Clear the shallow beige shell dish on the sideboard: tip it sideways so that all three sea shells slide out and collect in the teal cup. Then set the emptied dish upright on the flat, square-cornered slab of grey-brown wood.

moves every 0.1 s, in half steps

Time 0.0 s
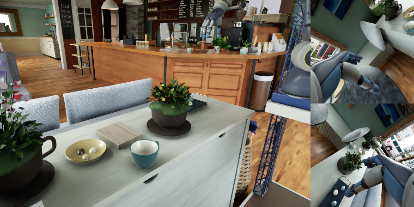C522 R564506479500600500425500434080t513490603i518589604m503590605r489590602e639432448 L592510346500600500574500567081t513510603i518411604m503411605r489410602e685432386

R502498501 L502498501
hold
R494502503501502498500
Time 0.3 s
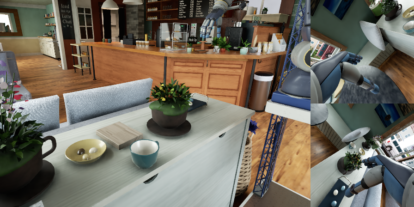C522 R564506479500600500425500434080t513490603i518589604m503590605r489590602e639432448 L592510346500600500574500567081t513510603i518411604m503411605r489410602e684432386

R479506505501504498500
R464512503504506497500
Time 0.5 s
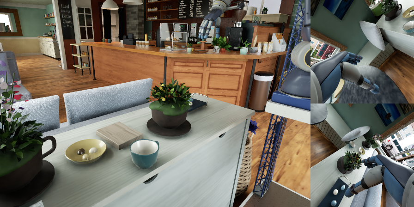C522 R562506479501600500424501435080t513490603i518589604m503590605r489590602e637432449 L592510346500600500574500567081t513510603i518411604m503411605r489410602e684432386

R450518505506510497500
R436522504507512495500
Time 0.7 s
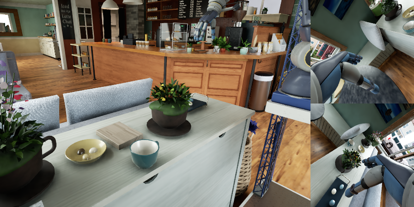C522 R556509480503600503422504438080t513490603i518589604m503590605r489590602e632433450 L592510346500600500575500567081t513510603i518411604m503411605r489410602e684432386

R422528501507514495500
R408534493509516496500
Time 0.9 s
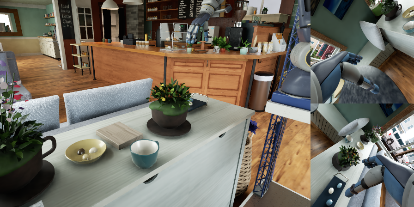C522 R547512480506600505419508442080t513490603i518589604m503590605r489590602e626435451 L592510346500600500575500567081t513510603i518411604m503411605r489410602e684432386

R396540487510518499500
R385548477509518500500
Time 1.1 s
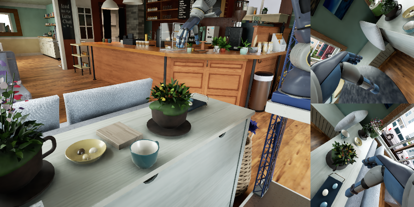C522 R535516479508599508415511448080t513490603i518589604m503590605r489590602e617438451 L592510346500600500575500567081t513510603i518411604m503411605r489410602e684432386

R379554464510520503500
R373558449511520506500
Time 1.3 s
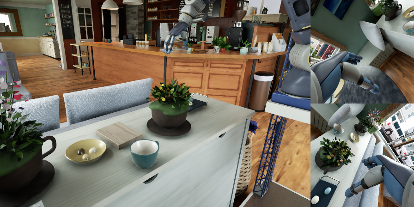C522 R525521476508599510413512453080t513490603i518589604m503590605r489590602e607443450 L592510346500600500575500567081t513510603i518411604m503411605r489410602e684432386

R371564435507518508500
R372568422505518512500
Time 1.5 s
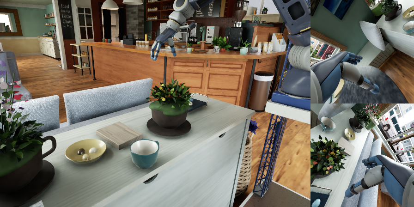C522 R507530468507599514408512462080t513490603i518589604m503590605r489590602e596449447 L592510346500600500575500567081t513510603i518411604m503411605r489410602e684432386

R378572407503518515500
R387574393499516518500e426574451
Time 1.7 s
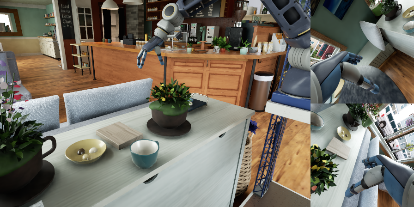C522 R492538459503599515405508468080t513490603i518589604m503590605r489590602e586458442 L592510346500600500574500567081t513510603i518411604m503411605r489410602e685432386

R397576383496514520500e435578449
R409576378495514522500e444580444
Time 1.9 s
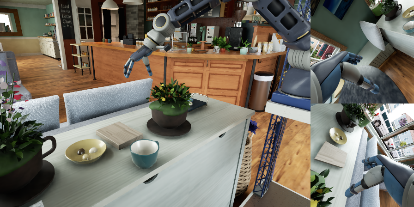C522 R480547446497599513404501473080t513490603i518589604m503590605r489590602e579466436 L592510346500600500575500567081t513510603i518411604m503411605r489410602e685432386

R424574372493512521500e453580440
R439568374490508519500
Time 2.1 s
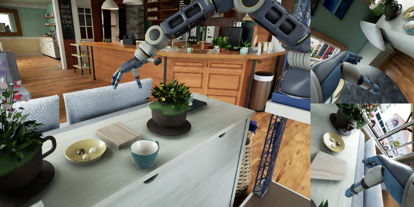C522 R471555432490599511403493478080t513490603i518589604m503590605r489590602e573475429 L592510346500600500574500567081t513510603i518411604m503411605r489410602e685432386

R452564379488506518500
R464560385486506517500
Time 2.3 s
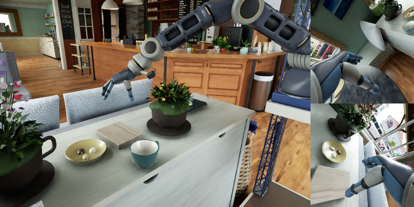C522 R465563418484598507403485481080t513490603i518589604m503590605r489590602e570484423 L592510346500600500575500567081t513510603i518411604m503411605r489410602e685432386

R477552396487504516500
R485544410488504514500
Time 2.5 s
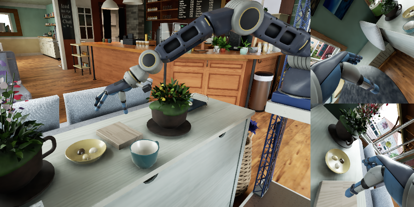C522 R461569406478598503404479484080t513490603i518589604m503590605r489590602e568491417 L592510346500600500575500567081t513510603i518411604m503411605r489410602e685432386

R492536427489502512500
R496528444491502509500
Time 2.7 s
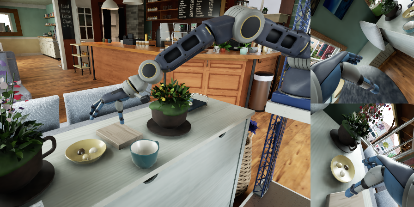C522 R460574397474597499405474485080t513490603i518589604m503590605r489590602e567496414 L592510346500600500575500567081t513510603i518411604m503411605r489410602e685432386

R499518463493502505500
R500508479
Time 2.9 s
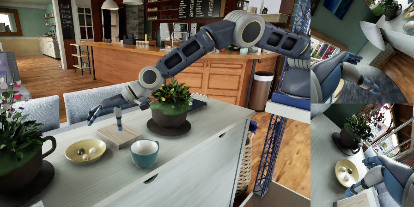C522 R459576393472596496405472487080t513490603i518589604m503590605r489590602e567499412 L592510346500600500574500567081t513510603i518411604m503411605r489410602e685432386

R501500494
hold
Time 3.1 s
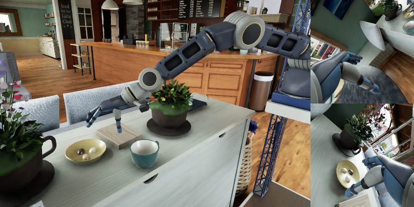C522 R459576392472596496405471487080t513490603i518589604m503590605r489590602e567500411 L592510346500600500574500567081t513510603i518411604m503411605r489410602e685432386

R504498502499500502500
hold
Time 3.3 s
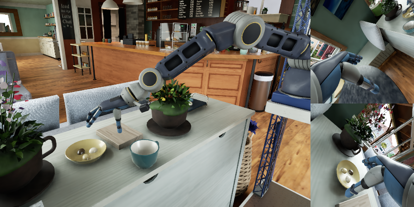C522 R459576392471596496405471487080t513490603i518589604m503590605r489590602e567500412 L592510346500600500574500567081t513510603i518411604m503411605r489410602e685432386

R502500501t500506501i500494501m500493500r500493500 L504498500
R502512501t500512501i500488501m500488500r500488500 L512498495
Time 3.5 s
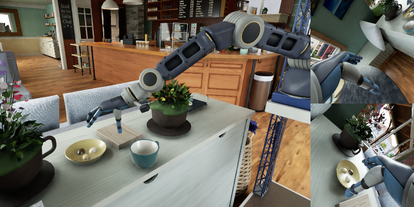C522 R459577392471596496405471487080t513491604i518587605m503588605r490588602e567500412 L592510346500600500575500567081t513510603i518411604m503411605r489410602e685432386

R502526501t500512501i500487501m500488500r500488500 L519498490
R504542502t500512500i500489500m500488500r500488500 L525498487
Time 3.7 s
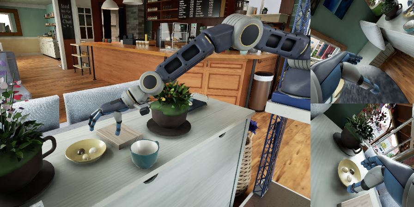C522 R459580392471596496405471487065t513500605i518578606m503579605r490579602e566502412 L594510345500600500574500567081t513510603i518411604m503411605r489410602e686431386

R504550502t500511500i500489500m500488500r500488500 L529498484
R500546500t500512500i500490500m500488500r500488500 L532498483
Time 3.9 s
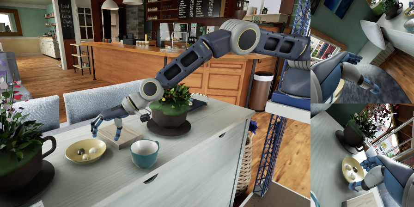C522 R459586392471596496405471487052t513506605i518571606m503572605r490572602e565506413 L597510343500600500575500567081t513510603i518411604m503411605r489410602e688431387

R498536499t500512500i500489500m500488500r500488500 L534498480
R498530499t500511500i500489500m500489500r500490500 L534498480
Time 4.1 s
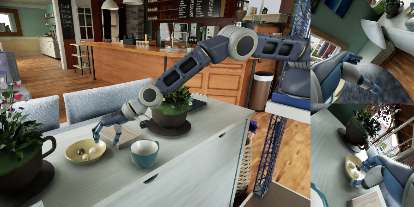C522 R459590392471596496405471487038t513514605i518565606m503564605r490564602e565510413 L600510340500600500575500567081t513510603i518411604m503411605r489410602e690431387

R497528501t500508500i500494500m500495500r500495500 L536498481
R495524502t500503500i500496500m500496500r500497500 L536500481
